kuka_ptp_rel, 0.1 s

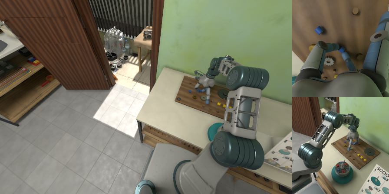R joints 28 -39 52 72 0 56 73, 682 19 832, 0 0 -100, 47 -88 0, 19, tips 0 -18 158, 124 0 138, 0 20 157, -124 0 138. Torso joints 582. Base. Camera 5 193 1543, 51 23 -83, 41 -91 0

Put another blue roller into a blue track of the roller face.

GRIP(10.4)
SET_thumb({thumb_x 0.0, thumb_y 1.9, thumb_z 0.0})
SET_middle({middle_x 0.0, middle_y -1.4, middle_z 0.0})
